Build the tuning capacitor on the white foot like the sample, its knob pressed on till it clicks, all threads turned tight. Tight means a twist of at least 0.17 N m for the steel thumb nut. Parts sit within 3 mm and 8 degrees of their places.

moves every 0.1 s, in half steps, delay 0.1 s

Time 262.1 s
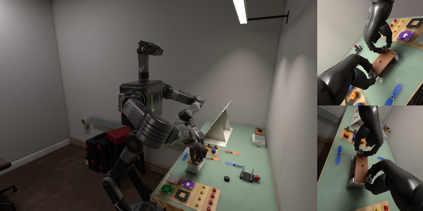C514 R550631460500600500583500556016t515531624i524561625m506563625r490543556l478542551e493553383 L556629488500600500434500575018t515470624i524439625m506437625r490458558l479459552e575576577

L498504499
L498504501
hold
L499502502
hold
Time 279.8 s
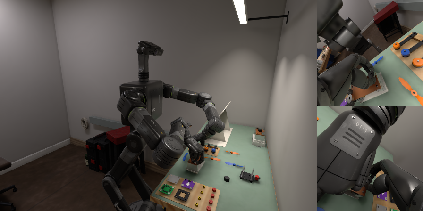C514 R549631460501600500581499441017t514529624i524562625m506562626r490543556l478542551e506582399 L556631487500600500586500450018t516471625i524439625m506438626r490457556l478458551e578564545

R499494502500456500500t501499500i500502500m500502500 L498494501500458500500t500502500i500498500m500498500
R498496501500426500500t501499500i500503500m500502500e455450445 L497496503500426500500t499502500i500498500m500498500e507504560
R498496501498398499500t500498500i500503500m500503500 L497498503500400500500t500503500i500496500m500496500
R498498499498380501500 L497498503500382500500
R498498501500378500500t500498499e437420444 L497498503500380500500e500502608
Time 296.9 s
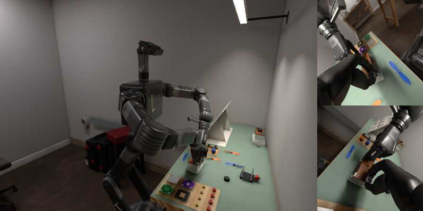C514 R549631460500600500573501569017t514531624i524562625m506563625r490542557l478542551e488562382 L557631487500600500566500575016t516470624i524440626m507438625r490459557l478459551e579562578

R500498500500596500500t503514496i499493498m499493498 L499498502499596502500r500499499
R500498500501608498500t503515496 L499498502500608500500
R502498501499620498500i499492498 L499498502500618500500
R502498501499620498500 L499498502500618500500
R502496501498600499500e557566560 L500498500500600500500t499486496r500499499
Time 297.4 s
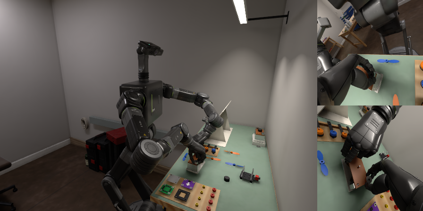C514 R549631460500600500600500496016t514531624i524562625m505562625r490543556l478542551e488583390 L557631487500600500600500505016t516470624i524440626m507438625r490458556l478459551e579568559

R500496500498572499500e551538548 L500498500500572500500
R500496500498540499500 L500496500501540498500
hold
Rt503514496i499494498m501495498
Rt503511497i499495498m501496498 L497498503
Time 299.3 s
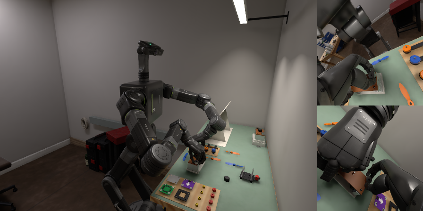C514 R550631460500600500597500476020t514529625i524564625m506565626r490543556l478542551e493586394 L557631487500600500599500485021t515473625i524439626m506437626r490457556l478459551e579567554

R498498501499396502500t500497500i500504500m500503500e447424439 L499496504500396500500t500503500i500496500m500496500e504500595
R498498499500386500500m500502500 L499498504500386500500t500503500
R498496499501392498500i500501500r500500503l500499501 L499498502498392499500
R498496501502398501500t501499500r500500504l501498505e497426474 L498498501498398499500t500499500i500497500r500502503l500502502e491492583
R499496502502408501500i499500500r500498504l500498504 L498498501498408499500r500502506l500502505
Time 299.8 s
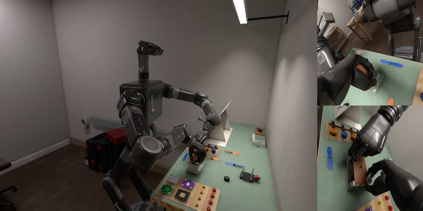C514 R549631460500600499587501550026t514526625i524567625m506568626r490543557l478541551e485569383 L557630487501600501582499557028t515476625i524435626m506433626r490457556l478459551e578567575

R502496499502416501500r500498506l501498506 L499498502499414502500t500498500r500501505l501502505
R501498498500420500500r500498505 L498498501499418502500r500500503l500500503
R500498500500418500500r500499504l501500504 L498498501500418500500m500500499r500500502l500500502e489506536
R499498502500416500500l500500502e537510517 L496498501500418500500r500500502l500500502
R497498503502414501500r500500502e535534523 L498498501500416500500r500500502
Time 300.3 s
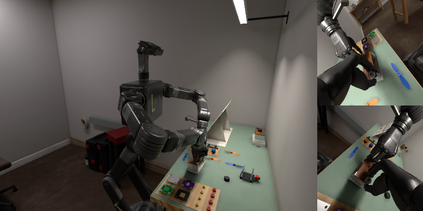C514 R550631459500600499535501594027t515526625i524568625m506568626r490541565l479539559e492562384 L556631487500600501526499597027t515474625i524433626m506433625r490459562l478461557e576567585

R497498503502408501500r500500501 L498498499500408500500r500500502l501500502
R498498501500398500500 L500498500499398498500r500500502
R499498502500388500500m500499500 L501498498499388498500m500501500
R498498501500380500500e590504564 L502496499499378498500r500501501l500500501
R499498502500386500500 L500498500501384498500
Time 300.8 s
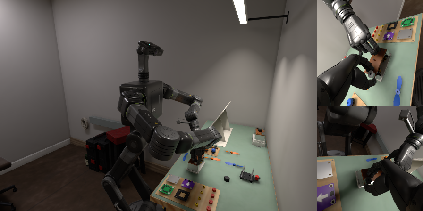C514 R550631460500600500447500585026t515526625i524568625m506567626r490541566l478539559e507568394 L556631487499600500440500580027t515474625i524433626m506432625r490459565l479461559e571583581

R499500502498406499500 L500500500501404498500
R498502501498436499500t500501500 L498502501502436499500
R498502499498470499500 L498500499502468499500
hold
hold
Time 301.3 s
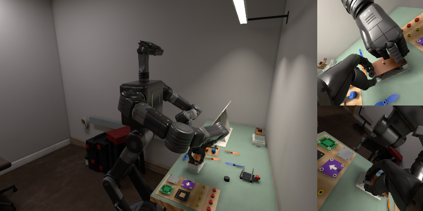C514 R550631460500600500414500552026t515526625i524568625m506567626r490541566l478539559e517568402 L557631487500600500410500543027t515474625i524433626m506433625r490460566l479461560e568593569

hold
hold
R498498501
hold
L500500500
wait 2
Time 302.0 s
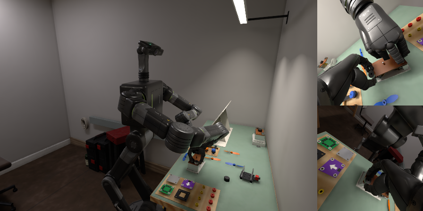C514 R550631460500600500415500552026t515526625i524568625m506567626r490541566l478539559e517568402 L557631486500600500410500543027t515474625i524433626m506433625r490460566l479461560e568593568

hold
R500498500t500504500i500497500m500497500 L498498499500502500500t500496499i500505499m500503500
R501498498t500506500i500495500m500494500 Lt500493499i500507499m500505500
R501498498500502500500t500503500i500495500 L500498500i500506500
Rt500500499i500495500m500494500 L500498500500502500500t500501500i500504500m500505500
R498498499500504500500t500504499i500499500m500498499e501494498 Lt500497499i499501499m500502499
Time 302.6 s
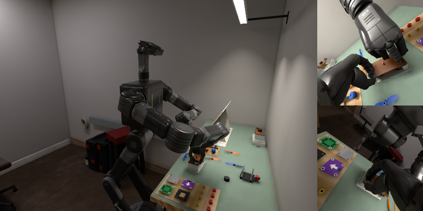C514 R550631459500600500415500553019t515529625i524563626m506562626r490541566l478539559e516568402 L557631486500600500410500545019t515471625i524438626m506437626r490460566l479461560e568593569

R498498499500506500500t501510498i499497499m500496498r500500499l501500499 L499498502500506500500t500491497i499502498m500503498r500499498l500500498
R500498500500522500500t502516496i499495498m500495497r500500497l501500497 L498498501498522499500t501485496i499504498m499505497r500500497l501500497e510480524
R498498499500544500500t502517495i499493497m499493496 L498498501498546499500i499505499
R498498501500580500500m499492497r500500497l501500497 L499498502500580500500i499506499r500500497l501499497
R498498501501608498500i499493498r500500497l501501497e422502438 L499498502500608500500m500506498r500500497
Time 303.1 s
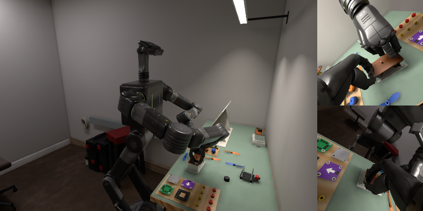C514 R550631459500600500432500573016t514531624i524563625m506562625r490540563l479539557e512568397 L557631486500600500426500567017t516469624i524438625m506437625r490460562l479461556e570587575

R498498501501618498500 L499498502500620500500t500488496l500500498
R498498501501612498500r500500497l500500498 L498498501499614502500r500500497l500500498e523414548
R498498501502604501500t503515496r500500497l500500498 L498498501498604501500e526410518
R498498501502594501500 L499498502498592501500t499488497r500499497l500499498
R498498501502586499500 L499498502498584501500
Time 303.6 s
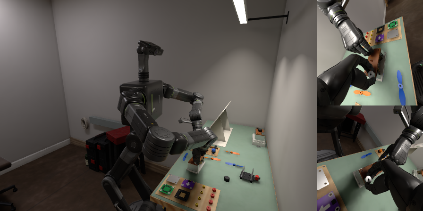C514 R550631459500600499515501599016t514531624i524563625m506561625r490540558l479540553e493566385 L557631487500600501505499600017t516470624i524439625m506437625r491460558l479460553e576567585

R498496501501580498500r499501498l500501499 L500498500499582502500
R497498503500582500500e453532490 L500498500500584500500t500487496m500505498r499499499l500499499
R497498503500582500500e448566501 L500496500498584499500e504518464
R497498503500588500500i499493498r500501499l500501499e450586513 L500496500498588499500e500546458
R498498501500594500500 L498498499499594502500t499487496r500499499l500499499
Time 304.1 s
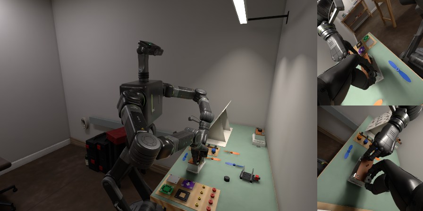C514 R550631459500600499578501563016t514531625i524562625m506561625r490541557l478541551e482574384 L557631487501600500572499569017t516470624i524439625m506437625r490458557l478458552e578565578

R499498502500602500500 L496498501499602502500
R499498502500612500500t504516495r500502499 L496498501500612500500
R499498502501622498500 L496498501500622500500
R499498502501610498500 L496496501502610501500e499494396
R499498502498590499500 L496496501502588501500
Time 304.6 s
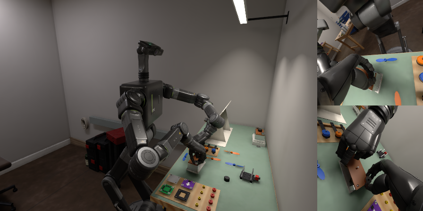C514 R550631459501600501598500481016t514530625i524562625m506561625r490543556l478541551e485592394 L557631487500600500599500490017t516470624i524439625m506438625r490458556l478458551e579569557

R499496502498554499500 L496496501502554501500
R499498504498526501500
hold
L496496501501502498500
hold
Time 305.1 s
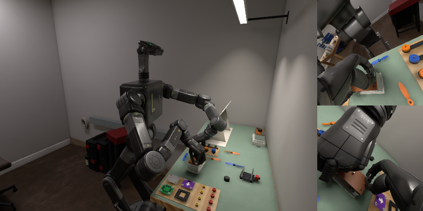C514 R550631459501600500593500464016t514531625i524563625m506561625r490543556l478541551e489597400 L557631487500600500596500473017t516470624i524439625m506437625r490458556l478458551e578568551

Rt502510498i499496499m500496499 Lt499492498i499503499m500503499
R499498502500496500500t500502500i500499500m500499500 L496498501500498500500t500499500i500501500m500501500
R499496502500488500500t500499500i500501500m500501500 L496496501500490500500t500501500i500499500m500499500
R499496502499468502500t500499500i500502500m500501500 L496494501500470500500t500501500i500498500m500498500
R499496502498442501500t500498500i500502500m500502500 L498494501501442498500t500501500i500498500m500497500e504502549
R499496502498410501500t500498500i500503500m500503500 L497496503501410498500t500501500i500498500
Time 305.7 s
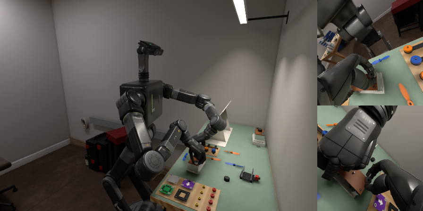C514 R550631459500600500597500476020t514528625i524564625m506563626r490543556l478541551e486594396 L557631486500600500599500485021t516473624i524437625m506436625r490458556l478458551e579568555

R498498501499388502500t500497499m500504499e459416432 L499498504500388500500e501500602
R498498501500384500500 L499500504500384500500
R498496501502388501500m500503500r500499502l500499501e492416456 L499498504499388502500
R500496500502396501500t501500500m500501500r500498504l500499503 L497498503500396500500i500498500r500501502l500501501
R501496498502402501500r500496505 L498498501498400499500t499500500m500499500r500503503l501502504
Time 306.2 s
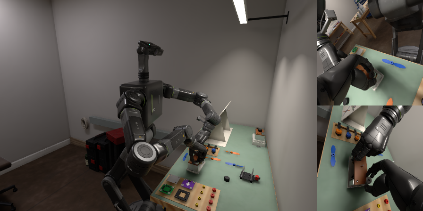C514 R550630459500600499576501565027t514525624i524567625m506567625r490542558l478541552e482576384 L557631487500600501569499572024t516473624i524435625m506434625r490458556l478458551e578567577

R500498500502408501500r500498506l501499505 L498498501498408499500i500498500r500501506l500501503
R499498502502410501500r500500504 L496498501498410501500r500501504l501502505e486512542
R499498502500410500500r500501503l500500503 L496498501500412500500r500500503l500500503
R498498501500410500500r500500502l500500502 L498498501500410500500r500500502l500500503
R498498501500404500500r500500502l500500502 L500498500500404500500r500500502l500500502
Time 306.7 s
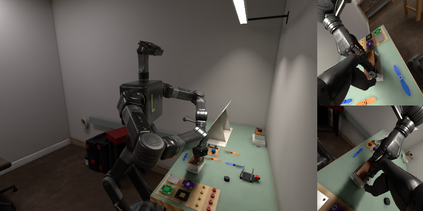C514 R550631459500600499519501598026t515526624i524567625m506567625r490541564l478540557e492572386 L557631487500600501511499599026t515473624i524433625m506433625r490460562l478460557e575570586

R498498501500398500500r500500502l501499502e576502541 L500498500498396499500r500500502
R499498502500386500500 L501498498499386498500r500500502
R499498502500378500500 L501496498501378498500r500500502l500500501
R499500502500388500500e582492561 L501498498501388498500r500500502
R498502501500410500500e567480551 L500500500501408498500
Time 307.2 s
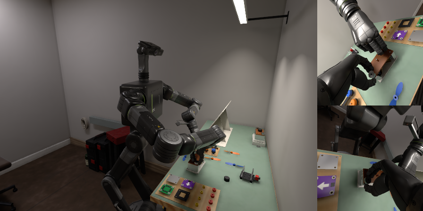C514 R550631459500600500430500571026t515526624i524567625m506567625r490540566l479539559e511572398 L557630486499600500424500565026t515473624i524433625m506433625r490460565l478460559e569589576

R498500499498444499500 L498502501501442498500l501501501
R498500501498474499500 L498502501
hold
hold
L498498499502500501500
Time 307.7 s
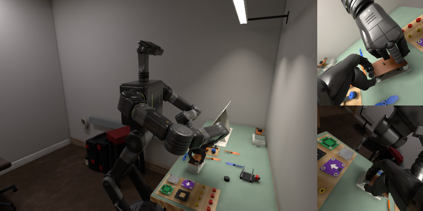C514 R550631459500600500414500552026t515526624i524567625m506567625r490540566l479539559e516570402 L557631486500600499410500544026t515473624i524433625m506433625r490460566l479461560e567593569

R498498499500500500500
Rt500504500i500496500m501496500 Lt500496500i500504500m500504500
Rt500505500i500495500m501495500 Lt500495500i500505500m500505500
R498498501500502500500i500494500m500495500 L500500500500502500500t500495500i500505500m500505500
Rt500499500i500494500m500495500 Lt500500499i500505500m500502500
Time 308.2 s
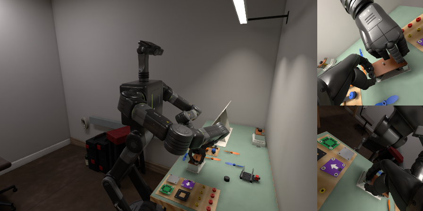C514 R550631459500600500414500552020t515528624i524563626m507564625r490540566l479539559e516570402 L557631486500600500410500544020t515471625i524436626m506436626r490460566l479461560e567593569

R498498499500504500500t501502499i500498499m500499499 L499500502500504500500t500495498i500502499m500502499
Rt501509498i499497499m500497499r500500499l500500499 Lt501489497i499503499m500504498r500500498l500500498
R500500500500510500500t502515496i499496498m499496498r500500497l500500497 L498498501500510500500t501485496i499504498m500505498r500500497
R499498502500526500500t502515496i499494498m499494497l501500497 L498498499500526500500t501487497i499505498l501500497
R498498501500552500500t502514496i499492498m500492497r500500497 L498498499500552500500t501487497i499506498r500500497e516466546
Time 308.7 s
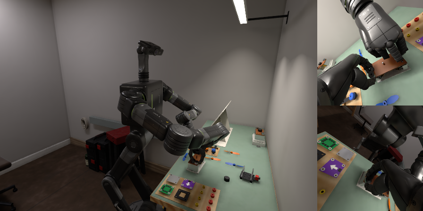C514 R550631459500600500419500558017t515530624i524562625m506563625r490540564l479539557e514570401 L557631486499600500414499551017t515470624i524438625m506438625r490460564l479461558e568592571

R498498501501586498500r500500497l501501497 L498498501500586500500m500505498r500500497l501499497
R498498501501610498500e420500437 L498498501500610500500t501486496r500500497e526422583
R498498499501618498500m499493497r500500497l500500498 L498498501498618499500r500500497l500500498
R498498499500612500500t501515496i498494498r500500497l500500498 L498498501498614501500m500506498r500500497l500500498
R498498499502602501500t501513497m499494498l500500498 L498498501498602501500i499506498l500500498e527414516
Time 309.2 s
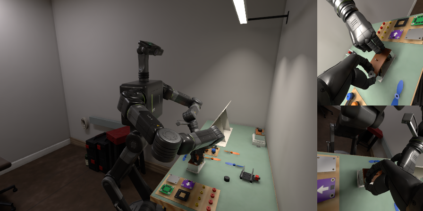C514 R550631459500600499478501598017t515530624i524561626m506562625r490540560l479540554e497570389 L557631486501600501469499595017t516469624i524438625m506438625r491460560l479460554e573576585

R500498500502592499500t502514496m500493497r500501497 L498498501498592501500
R500498500501586498500t502511497i499495498m500495498l500501499 L500498500499584502500t500487496r500499498l500499498
R499498502501584498500l500501499e451508484 L500498500499584502500
R498498501502584501500r499501499e449540496 L498498499499584502500
R498498501502586501500t501511497l500501499e447572510 L498498499498588499500r499498499l500499499e500534463
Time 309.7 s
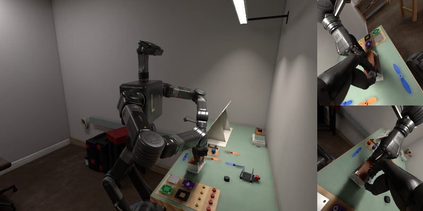C514 R550631459500600499549500587017t515530624i524562625m506562625r491541557l479541552e484572384 L557631486500600501541499591017t516469624i524438625m506438625r491460557l479459551e578563580

R499498502500594500500e456582521 L498498499500594500500
R499498502498602499500t502512497m500494498r500502499 L498498501499602502500e499544431
R500498500498610499500t502513496i499494498m500493497 L498498501499610502500
R500498500500618500500t503514496i499493498m500492497 L498498501499620502500t497487496r500499500
R500498500501618498500 L498496501500618500500e503494390
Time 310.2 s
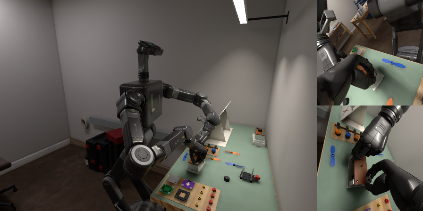C514 R550631459500600500597500525017t514530624i524561625m507563625r490543556l478541551e480590391 L557631486500600500594500534016t517469624i524438625m506438625r490458556l478458551e579570564

R500498500499602498500m499492497 L498496501502602501500
R500498500498572499500 L498496501502572501500
R498498501498538501500 L496498501502540499500
R498498501498514501500 L497498503501514498500
Rt502510498i499496499m500495498
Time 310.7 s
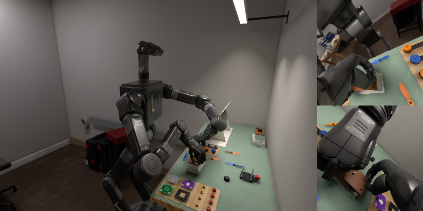C514 R550631459501600500593500464017t515530624i524561625m506562625r490543556l478541551e486601402 L557631486500600500596500473017t516469624i524438625m506438625r490457556l478458551e578569550

hold
L498496501
hold
hold
R498500499 L497496503
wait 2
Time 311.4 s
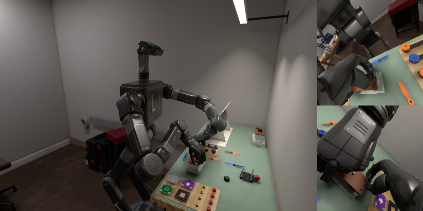C514 R550631459500600500593500464017t515530624i524561625m506562625r490543556l478541551e487601402 L557631486500600500596500473017t515469624i524438625m506438625r490457556l478458551e578569550

Rt501512497m500494498 L498496501
Rt501513496i499494498m500493497
Rt501512497m500494498 Lt499489497i499505499m500506498
R498498501500498500500t500505499i499498499m500498499 Lt499495499i500502500m500502499
R498498501500496500500t500499500i500501500m499500500 L498496501500496500500t500501500i500499500m500499500
R498498501500480500500t500499500i500501500m500501500 L498494501500482500500t500501500
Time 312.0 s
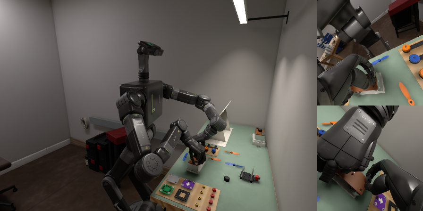C514 R550631459500600500594500465019t515529625i524562625m507563626r490543556l478541551e486601402 L557631486500600500596500474019t515470624i524437625m506437626r490457556l478458551e578569550

R498496501500458500500t500498500i500502500m500502500 L498492501500462500500t500501500i500498500m500498500
R498496501500424500500t500498500i500502500m500503500 L499494502500434500500t500502500i500498500m500498500e505498562
R499496502500396500500t500497500i500503500m500504500 L499496502500408500500i500498500m500498500
R499496502500382500500t500498500i500503500m500502500 L499498502500394500500
R499496502502382501500e485412444 L498500501500394500500m500498500r500502502l500501501
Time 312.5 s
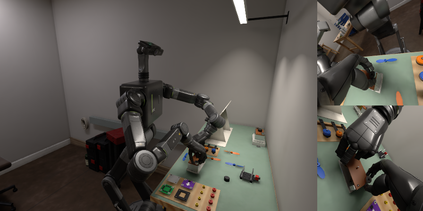C514 R550631459499600499593501536026t515526625i524567626m507567626r490543556l478541551e479589390 L557630486500600501593500537024t515473624i524434625m506434626r490457556l478458551e579569565

R499494502502386499500r500498504l500500502 L499498504498400499500i500499500r500501504l500502505
R502494501502394499500r500499503l500499503 L499498504498406499500l500501504e493486575
R502496501502398499500t500501500r500498507l501498506 L498498501498408499500i499499500r500501506l501502504
R499496502502398501500r500500504 L496498501500410500500t500501500r500501505l501501504
R499496502502396501500r500500504l500500503 L496496501500410500500r500501505l501501504e478530548
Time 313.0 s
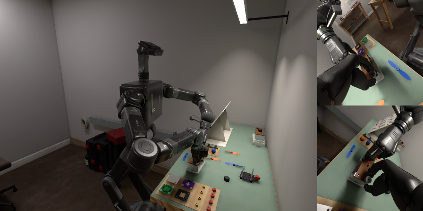C514 R550631459500600499542501591026t515526625i524567626m507567626r490541562l479540556e485576385 L557630486500600500548499588026t515473624i524433625m506432626r490460563l479461557e577567582

R499496504500390500500r500500502l500500502 L496498501500404500500r500500502e461580543
R499498504500382500500r500500502l500500502 L498500499500394500500r500500502e442624529
R499498504500374500500 L502500501500386500500r500500501
R499496504500370500500r500499501 L502498501499384498500
R498498501500378500500r500499501l500500501e595482561 L502496501499390498500
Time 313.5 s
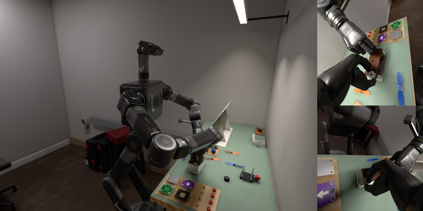C514 R550631459501600500449501586026t515526625i524568626m507567626r490541565l478540559e504576395 L557630486499600501466499594026t515474624i523433625m506432626r490460566l479461559e567588586

R498500501500402500500 L500500500499412498500
R498502499498434501500 L500502500501440498500
R498502501498466501500r500500501 L498502499502468499500
R498500499
hold
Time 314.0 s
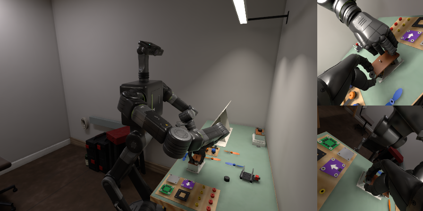C514 R550631459500600499414500551026t515526625i524568626m507567626r490541566l478539560e515574403 L557631486500600500428500570026t515474624i523433625m506432626r490460566l479461559e563597578

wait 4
L498500499
hold
hold
hold
Rt500506500i499494500m500494500 L498500501500502500500t500495500i500504500m500506500
R499498502501502498500
Ri500494500m500494500 L498500501500502500500t500499500i500505500m500506500
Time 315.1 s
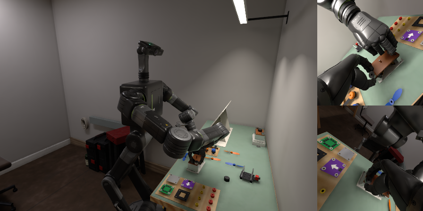C514 R550631459500600499415501552019t515529625i524563626m507564626r490541566l478540560e515573403 L557631486500600500429500570020t515472625i523436625m506437626r490460566l479461559e563597578

R498498501500504500500t500500499i500496500m500499500 L498498499500502500500t500501500i500505500m500506500
Rt501507498i500497499m499496498r500500499 Li500505500m500501499
R500498500500506500500t501513496i499495498m499494497r500500497l501500498 L498498499500506500500t500496499i500501500m500502499
R500498500500522500500t502517495i499494497m499492496 L498498501500520500500t501489498i500502499m500504498r500500498l500499499
R498498499500544500500i499493498r500500497l501500497e469500472 L498498501500540500500t501485496i499504498m500507497r500500497l501500497
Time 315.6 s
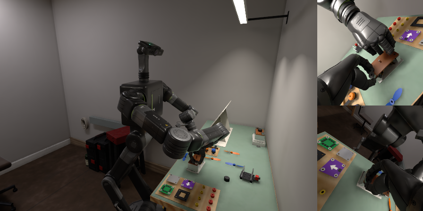C514 R550631459500600499418500557016t515531624i524562625m506562625r490541564l479540558e514574402 L557631486500600500433500574019t515472625i524438626m506439626r490460566l479461559e563597579

R498498501501578498500m500493497r500500497 L498498501500570500500t501488497i499504498m500505498
R498498501501606498500r500500497l501500498 L498498501500596500500t501488497i499505498m500506498r500500497l501500497
R498498501502622499500r500500497l500500498e406504437 L498498501499610502500r500500497
R498498499502624499500 L496498501498610501500t500487496i499507498m500507497l500500498
R498498501502618501500i498493497m500494498r500500497l500500498 L498498501498602501500t500485496i499508498m500508497r500500497l500500498e535432494
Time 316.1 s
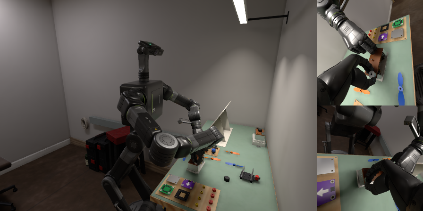C514 R550631459500600499485501599016t515531624i525562626m506562625r490540560l479540555e497574390 L557631486500600501499499600017t516471624i523438625m506439626r490460561l479461555e570582587

R498498501500612500500 L498498501498598501500l500500498
R498498501500606500500i498492497r500501498l500501498e433506474 L498498501499596502500r500499497l500499498
R497496503501604498500e433542493 L498498501499596502500
R499496504502606499500e432586518 L498498501500596500500
R499498504501614498500t503514496r499501499l500501498e439618545 L497496503500600500500r499499498l500499499
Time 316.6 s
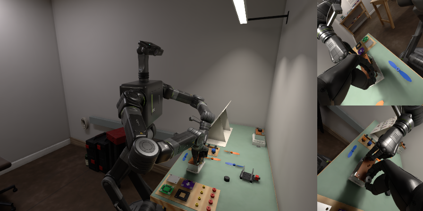C514 R550631459500600499566500575016t514531624i524562625m506562625r491541557l479541552e480581386 L557631486500600501570500572017t516470624i524438625m507439626r490459558l479460552e575575577

R499498502500618500500e462616560 L497498503498604499500
R500496500500606500500 L499498504499592502500
R500496500500584500500m500493497r500501499 L499496502499574502500t499489497i499505498m499505498r500499499l500499499
R500496500498550499500 L499496502500542500500r500498499
R500496500498522499500 Li499506498
